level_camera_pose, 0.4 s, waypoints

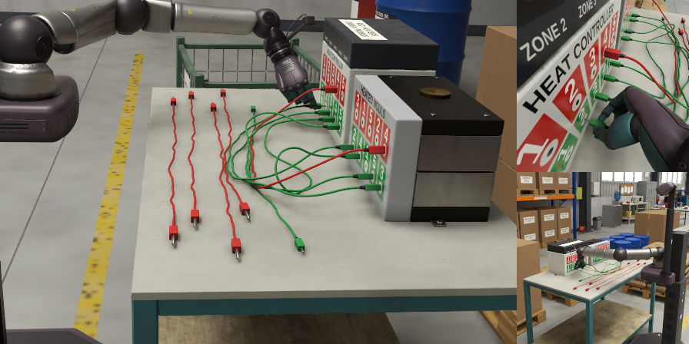R 163 517 1871, 50 84 21, 13 17 -98, 1, tips 16 35 124, 16 58 124, 7 45 63, -10 43 56, -22 42 51. Base. Camera 574, 2 36 93, 100 -5 0
R541629718550584521513517402001t500500500i500500500m500500500r500500500l500500500 B500500500

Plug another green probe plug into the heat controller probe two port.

R542629718550584521513518402000t501510497i501491498
